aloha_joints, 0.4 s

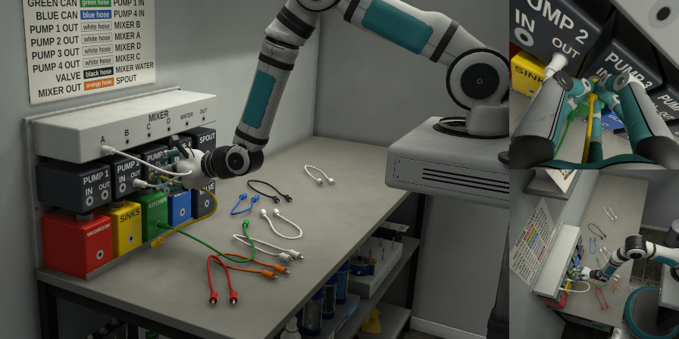R joints -12 57 107 13 -55 105, 755 98 195, 94 1 -33, -9 -95 -30, 10, tips 0 -11 142, 9 -3 140, 6 9 142, -8 14 144, -14 -7 144. Torso joints 878. Base. Camera -116 1213 641, 46 -84 -29, -87 -49 3
[-0.202, 0.995, 1.862, 0.222, -0.956, 1.826, 0.06, 0.000, -0.011, 0.142, 0.009, -0.003, 0.140, 0.006, 0.009, 0.142, -0.008, 0.014, 0.144, -0.014, -0.007, 0.144, 0.878, 0.000, 0.000, 0.000]

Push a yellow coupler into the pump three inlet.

[-0.200, 1.028, 1.858, 0.201, -1.042, 1.835, 0.05, 0.000, 0.007, 0.130, -0.013, 0.005, 0.123, -0.010, -0.013, 0.121, 0.008, -0.012, 0.121, 0.015, 0.005, 0.120, 0.878, 0.000, 0.000, 0.000]
